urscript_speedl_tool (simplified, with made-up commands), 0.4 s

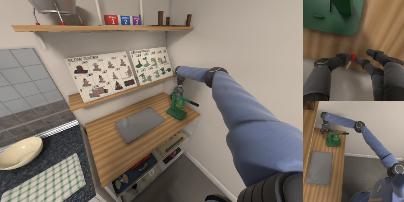R 286 676 953, -4 100 -2, -78 -2 63, 28, tips 0 -20 176, 15 46 178, -15 16 178. Base. Camera 1589, 0 58 81, 100 0 0

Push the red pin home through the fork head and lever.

speedl(in_tool([0.004, -0.003, -0.043, 0.00, 0.00, -0.07]), a=5)
rq_move(232)
set_thumb([0.000, 0.000, 0.000])
set_index([0.000, 0.000, 0.000])
set_middle([0.000, 0.000, 0.000])
set_base([0.000, 0.000, 0.000])
